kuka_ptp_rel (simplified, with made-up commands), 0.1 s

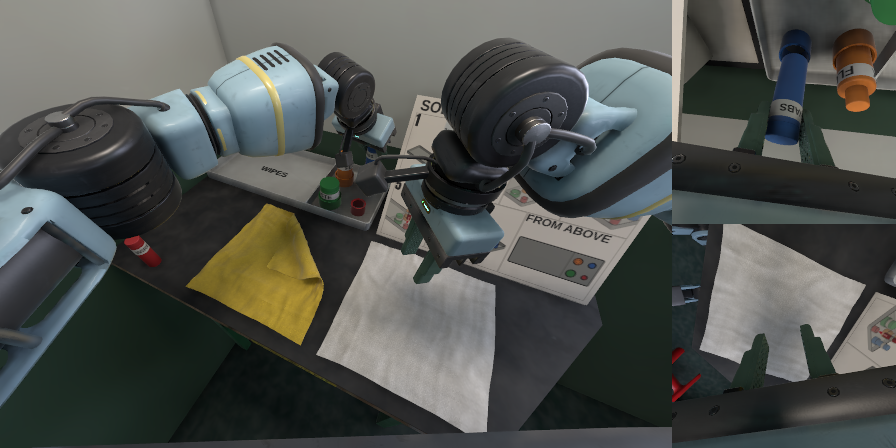R joints 118 35 -69 124 -81 104 -9, 396 -117 146, -1 6 -100, 99 15 0, 36. L joints 127 -3 -95 51 88 -55 17, 706 -103 122, 44 -38 -81, 64 77 -1, 30. Torso joints 335. Base. Camera 216 -2 432, 66 -2 -75, -3 -100 0

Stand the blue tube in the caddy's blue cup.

L: PTP_REL {A1 -0.10, A2 -0.03, A3 -0.02, A4 -0.02, A5 -0.08, A6 0.07, A7 0.03}
L: GRIP(21.9)
